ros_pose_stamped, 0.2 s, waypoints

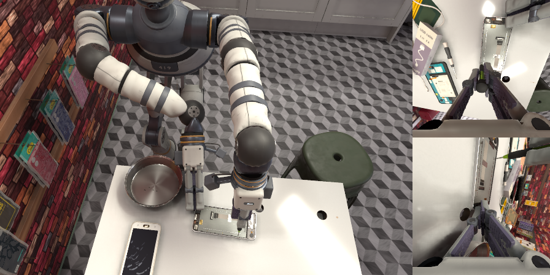R 579 156 23, 82 11 -56, 55 8 83, 0. L 633 268 91, 17 2 -99, -99 -2 -17, 11. Camera 891 196 745, -59 -3 -81, -8 100 2
right_pose: {position: {x: 0.5793, y: 0.1557, z: 0.0234}, orientation: {x: 0.579, y: 0.666, z: 0.354, w: 0.310}}
right_gripper: {position: 0.0000}
left_pose: {position: {x: 0.6333, y: 0.2680, z: 0.0912}, orientation: {x: -0.714, y: 0.695, z: -0.055, w: 0.064}}
left_gripper: {position: 0.0105}

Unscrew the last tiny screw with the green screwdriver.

right_pose: {position: {x: 0.5793, y: 0.1558, z: 0.0194}, orientation: {x: 0.579, y: 0.667, z: 0.352, w: 0.309}}
left_pose: {position: {x: 0.6333, y: 0.2673, z: 0.0914}, orientation: {x: -0.518, y: 0.851, z: -0.038, w: 0.075}}
left_gripper: {position: 0.0003}
